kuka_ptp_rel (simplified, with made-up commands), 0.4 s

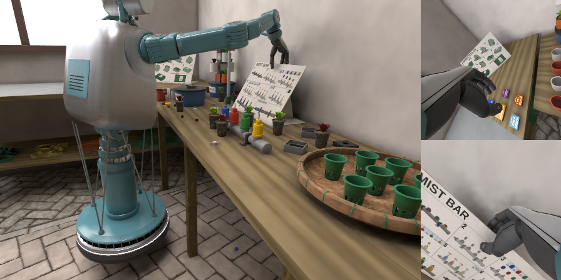R joints 121 59 -90 63 -104 84 -147, 618 -511 1000, -15 9 -98, 85 -49 -17, 28, tips 15 25 124, 24 68 126, 7 68 126. L joints 140 72 -89 99 80 -97 42, 519 439 1112, 0 0 -100, -94 -34 0, 33, tips 15 -23 124, 24 -71 126, 6 -71 126. Torso joints 183. Base. Camera -590 -1048 1078, 74 58 -34, 62 -78 1

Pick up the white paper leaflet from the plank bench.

R: GRIP(16.5)
R: SET_thumb({thumb_x -0.2, thumb_y 5.2, thumb_z 0.0})
R: SET_index({index_x 0.0, index_y -6.1, index_z -0.2})
R: SET_middle({middle_x 0.0, middle_y -5.0, middle_z -0.2})
L: GRIP(34.0)
